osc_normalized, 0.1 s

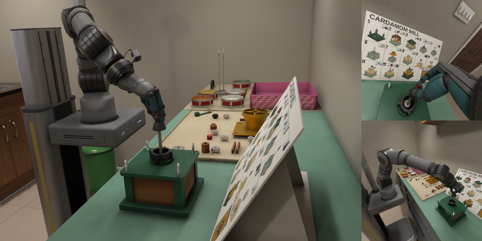R 459 -397 1007, 25 26 -93, 80 -59 5, 6, tips 13 25 104, 13 49 106, 6 38 53. Base. Camera 707 -1046 1203, -28 92 -29, 96 27 -6

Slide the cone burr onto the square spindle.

[0.004, -0.004, -0.074, -0.002, -0.009, -0.042, 1.00, 0.000, 0.000, 0.000, 0.000, 0.000, 0.000, 0.000, 0.000, 0.000, 0.000, 0.000, 0.000]
